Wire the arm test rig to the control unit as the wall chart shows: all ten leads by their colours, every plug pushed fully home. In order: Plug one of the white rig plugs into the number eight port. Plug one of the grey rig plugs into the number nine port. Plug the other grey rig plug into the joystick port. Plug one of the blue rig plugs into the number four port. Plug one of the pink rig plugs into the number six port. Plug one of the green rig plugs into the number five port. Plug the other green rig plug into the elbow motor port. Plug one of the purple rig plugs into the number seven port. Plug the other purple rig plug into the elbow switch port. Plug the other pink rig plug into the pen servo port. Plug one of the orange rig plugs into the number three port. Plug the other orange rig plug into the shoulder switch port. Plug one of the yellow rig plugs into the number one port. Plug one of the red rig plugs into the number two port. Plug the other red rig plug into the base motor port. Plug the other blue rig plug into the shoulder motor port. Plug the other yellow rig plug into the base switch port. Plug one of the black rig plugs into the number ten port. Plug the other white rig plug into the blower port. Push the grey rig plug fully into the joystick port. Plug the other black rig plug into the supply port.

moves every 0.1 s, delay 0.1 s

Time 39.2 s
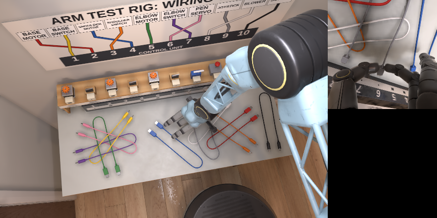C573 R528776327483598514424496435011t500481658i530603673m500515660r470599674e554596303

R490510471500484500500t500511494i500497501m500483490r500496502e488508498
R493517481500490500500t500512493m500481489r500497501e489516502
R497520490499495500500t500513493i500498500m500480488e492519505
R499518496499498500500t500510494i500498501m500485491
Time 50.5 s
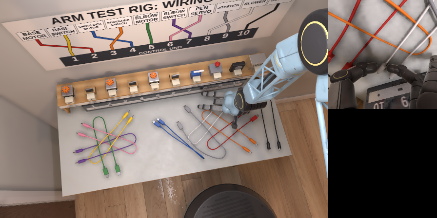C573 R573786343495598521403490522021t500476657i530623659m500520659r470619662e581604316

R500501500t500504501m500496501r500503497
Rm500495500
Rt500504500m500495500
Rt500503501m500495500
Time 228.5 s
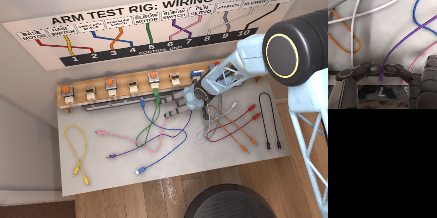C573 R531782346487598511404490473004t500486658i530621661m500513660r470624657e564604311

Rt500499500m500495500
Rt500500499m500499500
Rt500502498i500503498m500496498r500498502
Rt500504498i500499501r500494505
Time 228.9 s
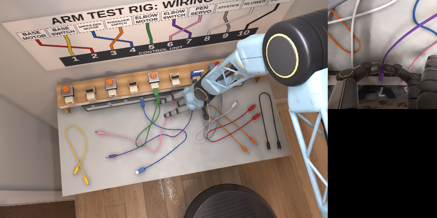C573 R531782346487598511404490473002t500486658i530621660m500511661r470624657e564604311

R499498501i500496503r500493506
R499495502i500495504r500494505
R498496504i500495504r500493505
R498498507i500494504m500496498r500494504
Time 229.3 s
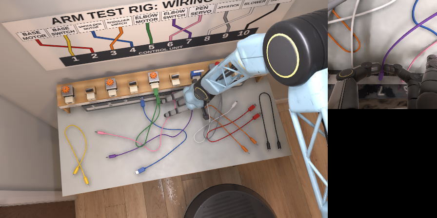C573 R531781346487599511404490473001t500486658i530618663m500511660r470618663e564604311

R497499509t500504498i500493505m500495497r500493505
R497499509i500492505m500494497r500492505
R497498510i500492505m500493496r500492505
R497498512t500505498i500492505m500492496r500492505
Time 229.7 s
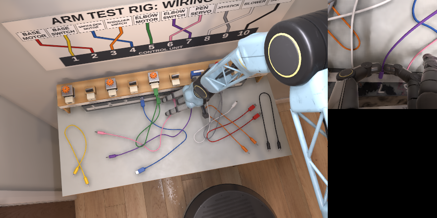C573 R531781348487599511404490473001t500487658i530610668m500511660r470609669e565604312

Ri500492505r500492504
Ri500494503
Rr500496502
Ri500497501r500496502
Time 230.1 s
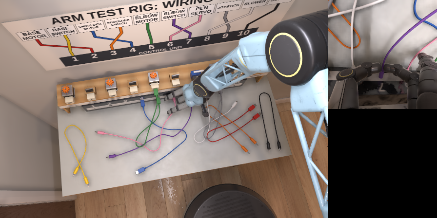C573 R531781349487599511404490474001t500487658i530600674m500511660r470599674e565604312

Ri500497501
R498498504t500503498i500502499m500494496r500502499
R500497500500500500500t500497499i500515492m500501498r500515491
R500498498t500492500i500523485m500507500r500517490
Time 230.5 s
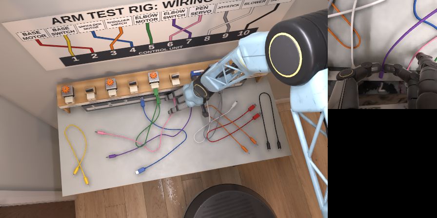C573 R531781349487598511404490474002t500487658i530599674m500512660r470598675e565604312

R500498498t500498500i500520486m500502500r500516490
R502492494t500498501i500512490m500503501r500514490
R503482491500499500500t500496500i500507494m500504500r500512491
R498473488500493499500t500492500m500508500
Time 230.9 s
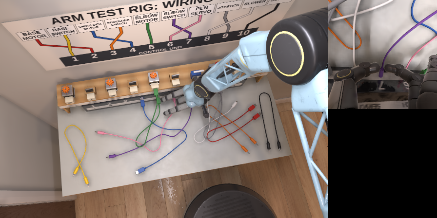C573 R531778347487599511404490474010t500482658i530622659m500516660r470619662e565602311

R490467486499485499500t500490501m500509500
R482462484498478499500t500493500
R478457482497472498500e522472491
R475454479497469497500e521473490
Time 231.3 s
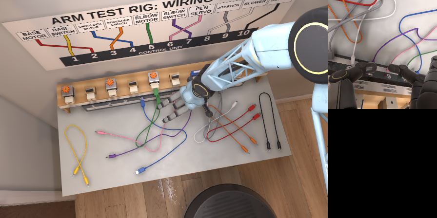C573 R526763340486599507414491450028t500473658i530625657m500525660r470625657e570590307

R471454478497469497500e519477490
R465466475498471498500
R456482469498474498500
R450495466498477497500
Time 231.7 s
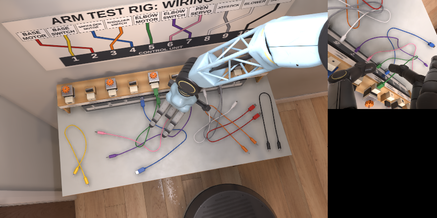C573 R512746330489599499444493417030t500473658i530625657m500525660r470625657e575580301

R447502465499479498500
R448505465499481498500
R449506464499481498500
R448506465500481499500
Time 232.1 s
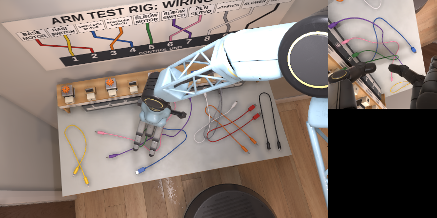C573 R490747314494600494472493404030t500472658i530625657m500525660r470625657e561584299

R449507465500481499500
R449506465500481499500
R449507465501482498500
R452511467501483499500
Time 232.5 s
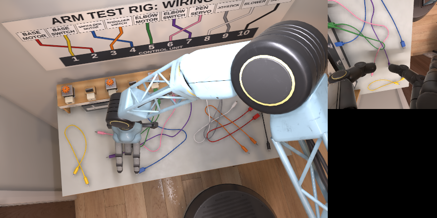C573 R467750299498600493501493400030t500472658i530625657m500525660r470625657e545592296

R458517470501484499500
R472525480501489499500
R486532490500495500500
R496535497
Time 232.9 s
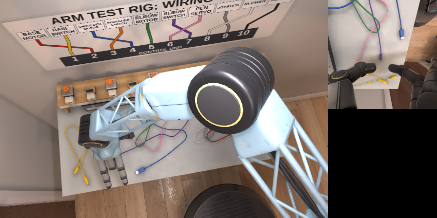C573 R451759288502600494521494402030t500472658i530625657m500525660r470625657e529603291

R501534501
R501531501
R500528499
R501519500
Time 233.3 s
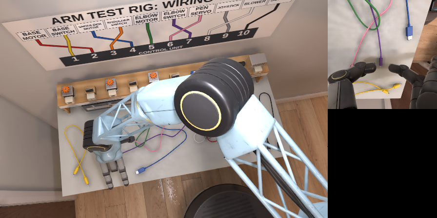C573 R451774288502600494521493403030t500472658i530625657m500525660r470625657e524615292

R501507501
hold
hold
R497509499501499500500t500503500m500499500
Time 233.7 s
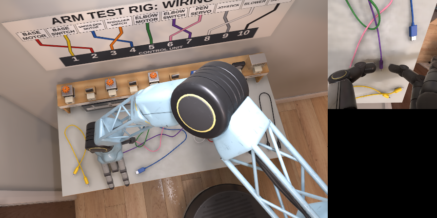C573 R451777288502600494521494402030t500472658i530625657m500525660r470625657e523618292

R495517499501497500500t500506500m500496500
R495518499t500506500m500495500
R497515501500499501500m500495500
R500512500t500499500i500499501m500498499
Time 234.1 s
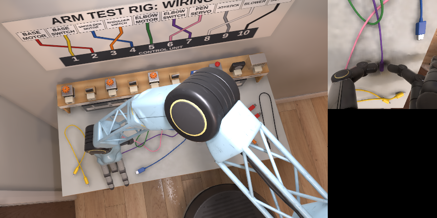C573 R449783288502600495524494403021t500478658i530625657m500522660r470625657e520623292

R500509500t500504498i500495504m500491496r500497502
R500505500t500501500i500499500m500498500r500500499
Rt500502499i500499500m500496499r500499500
Rt500506498i500495504m500491496r500495504
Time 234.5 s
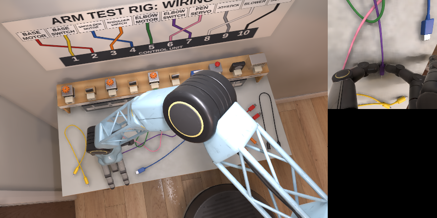C573 R449787288501600495524494403013t500480657i530622659m500516659r470623658e519627292

Rt500500501i500502499m500500501r500502499
R500500500t500502501m500499502
Rt500501500i500503498m500499501r500502498
Rt500506497i500495504m500490495r500496504
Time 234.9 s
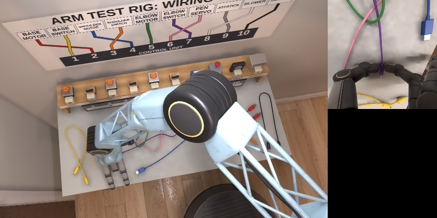C573 R449787288501600495524495403009t500482657i530624658m500514659r470624657e519626292

Ri500494505r500493506
Rt500507497i500493506m500490495r500492506
Rt500507497i500492506r500493506
R500497500i500494505m500490495r500493505
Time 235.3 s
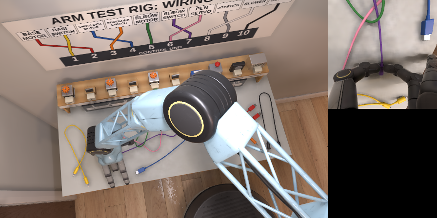C573 R449787288501600495524495403005t500483657i530618663m500511658r470616664e519627292

R500492500t500508497i500497502m500489495r500494504
R500485500t500508496i500498501m500487494r500499501
R500482500t500509496i500499500m500486493
R500487500
